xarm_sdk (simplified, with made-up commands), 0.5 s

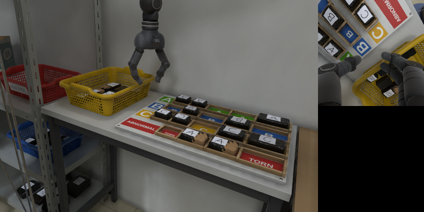R 601 -216 124, 0 0 -100, -79 62 0, 49, tips 0 -36 177, 15 35 178, -15 35 178. Base. Camera -123 -772 398, 76 52 -39, 59 -81 5
arm.set_servo_cartesian([601.4, -215.9, 123.9, -179.8, -0.2, -128.0])
arm.set_gripper_position(273)
arm.move_thumb(0.0, -36.1, 176.6)
arm.move_index(15.2, 35.1, 178.1)
arm.move_middle(-15.2, 35.5, 178.2)
base.move(0.0, 0.0, 0.0)

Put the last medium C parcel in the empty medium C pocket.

arm.set_servo_cartesian([581.8, -135.0, 122.9, -180.0, 0.0, -149.4])
arm.set_gripper_position(272)
arm.move_index(15.2, 34.4, 178.0)
arm.move_middle(-15.2, 34.8, 178.1)
